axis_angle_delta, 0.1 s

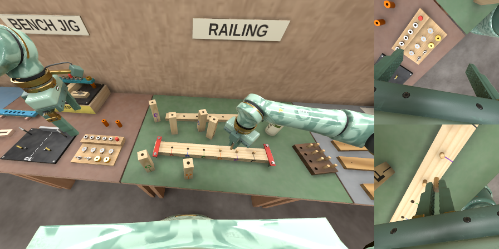R 393 -203 936, 0 0 -100, -78 -63 1, 10. L 406 352 1105, -1 0 -100, -92 -40 1, 110. Base. Head -1 52. Camera 125 -2 1417, 62 -1 -78, -2 -100 0

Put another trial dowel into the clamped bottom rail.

right position: 1.1 5.1 0.0; rotation: 0.52 -0.84 0.15 0.2; gripper: 0.0
left position: 0.0 0.0 0.0; rotation: -0.98 0.21 -0.03 0.1
